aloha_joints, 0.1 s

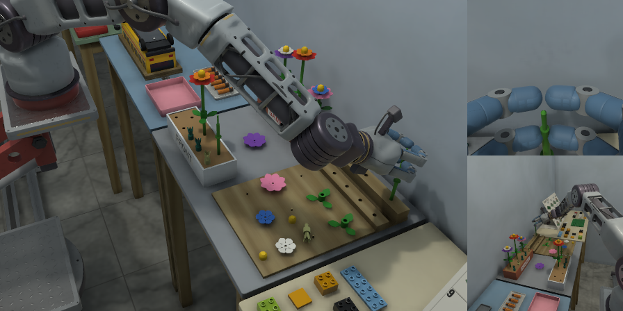R joints 58 66 59 83 50 -24, 896 -623 153, 90 0 -44, 0 -100 -1, 2, tips 18 -9 131, 18 8 130, -18 10 132, -18 -10 132. Torso joints 408. Base. Camera 282 -1105 734, 33 69 -64, 90 -43 0
[1.014, 1.148, 1.033, 1.456, 0.879, -0.426, 0.01, 0.018, -0.009, 0.131, 0.018, 0.008, 0.130, -0.018, 0.010, 0.132, -0.018, -0.010, 0.132, 0.408, 0.000, 0.000, 0.000]

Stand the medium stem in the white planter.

[1.013, 1.144, 1.037, 1.457, 0.878, -0.427, 0.00, 0.018, -0.006, 0.131, 0.018, 0.005, 0.130, -0.018, 0.010, 0.130, -0.018, -0.010, 0.130, 0.408, 0.000, 0.000, 0.000]
